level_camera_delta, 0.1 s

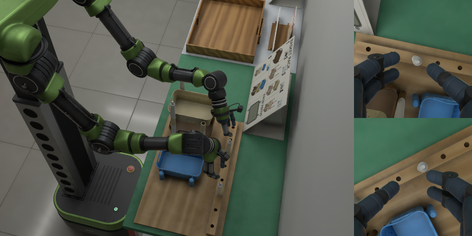R 144 1433 771, 29 93 -21, -59 0 -81, 34, tips 0 -26 145, 12 25 147, -12 25 146. L 203 1418 956, 37 93 -5, -13 0 -99, 34, tips 0 26 145, 12 -25 146, -12 -25 146. Base. Camera 2483, -1 81 58, 100 1 0

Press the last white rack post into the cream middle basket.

R510515473500504499501t500500500i500501500m500500500 L501529483499501499499t500501500i500500500m500500500 B500500500
